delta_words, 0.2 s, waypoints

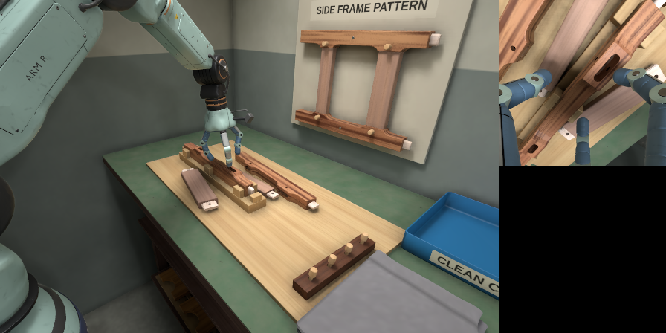R -75 353 780, 12 99 -1, -70 7 -71, 79, tips 0 -48 147, 42 23 147, -41 24 147. Base. Camera 467, 0 45 89, 100 1 0

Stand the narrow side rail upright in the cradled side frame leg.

R right 2 near 8 cw 3 tipleft 2 open 1t500500500i500500500m500500500 B500500500
